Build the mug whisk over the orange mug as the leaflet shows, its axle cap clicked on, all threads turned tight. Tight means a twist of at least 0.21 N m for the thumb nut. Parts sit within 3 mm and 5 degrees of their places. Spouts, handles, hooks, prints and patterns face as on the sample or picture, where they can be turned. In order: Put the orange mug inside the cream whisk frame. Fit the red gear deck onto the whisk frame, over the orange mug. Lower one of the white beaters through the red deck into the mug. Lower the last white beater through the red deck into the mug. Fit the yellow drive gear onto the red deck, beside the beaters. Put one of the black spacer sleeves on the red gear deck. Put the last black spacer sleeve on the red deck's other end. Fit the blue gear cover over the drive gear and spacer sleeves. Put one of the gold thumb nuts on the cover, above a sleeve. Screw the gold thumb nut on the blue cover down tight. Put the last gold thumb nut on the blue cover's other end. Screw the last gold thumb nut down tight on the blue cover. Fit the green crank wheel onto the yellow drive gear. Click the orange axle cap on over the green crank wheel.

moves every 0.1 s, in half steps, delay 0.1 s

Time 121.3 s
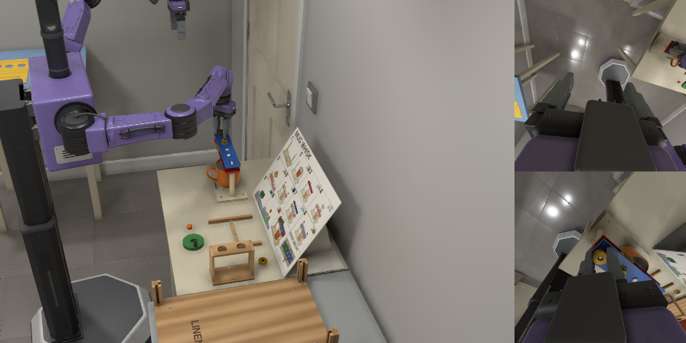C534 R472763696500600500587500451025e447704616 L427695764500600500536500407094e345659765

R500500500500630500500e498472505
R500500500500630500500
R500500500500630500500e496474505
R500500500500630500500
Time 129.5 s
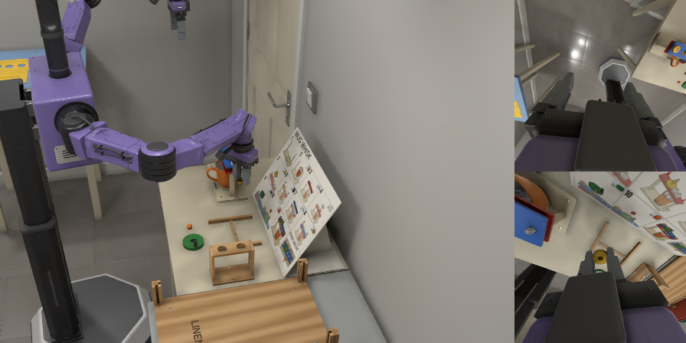C534 R492763625500600500583500444025e439701558 L427695764500600500536500407094e346659765

R460448616500458500500e532482570
R465466601500464500500
R471486582502470501500
R482510553502480501500
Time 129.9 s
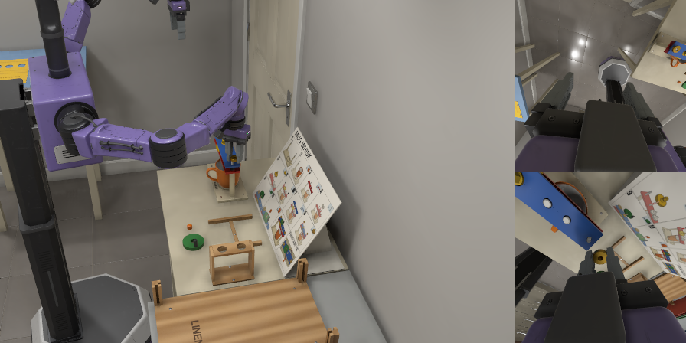C534 R485755644500600499594499466025e445698569 L427695764500600500536500407094e345659765

R492524527
R498522508500496500500
R500512500
hold
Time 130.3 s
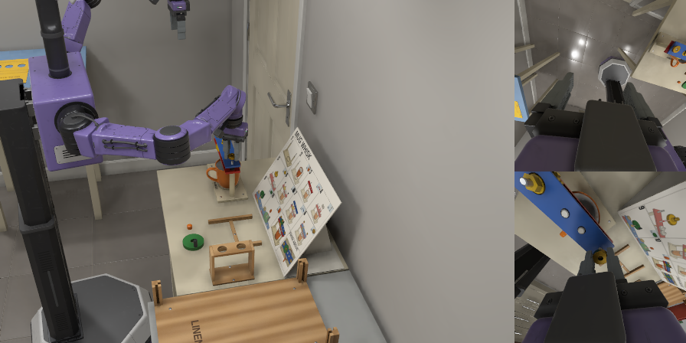C534 R484758649500600500596500473025e446698574 L427695764500600500536500407094e345659765

hold
hold
hold
R498504499
R498508499
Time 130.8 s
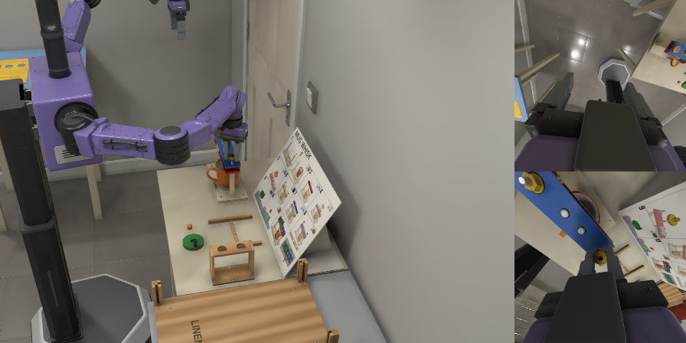C534 R483758649500600500596500473025e446699574 L427695764500600500536500407094e345659765

R498512499
R500514500
R500516500
R501514498500504500500
